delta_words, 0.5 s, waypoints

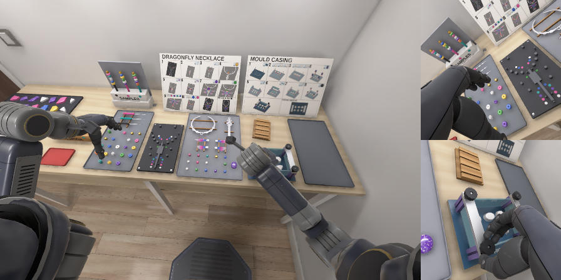R 184 580 310, 0 100 0, 72 0 69, 24, tips 15 27 124, 24 67 125, 6 67 125, -10 42 56, -22 42 51. L -333 434 328, 0 100 0, -9 0 -100, 96, tips 15 12 123, 21 -106 124, 4 -106 125, -13 -107 122, -28 -104 102. Base. Camera 664, 0 80 61, 100 0 0

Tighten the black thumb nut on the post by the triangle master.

R near 1 ccw 24 open 3t500498500i500501500m500501500r500499508l501497506 L right 0
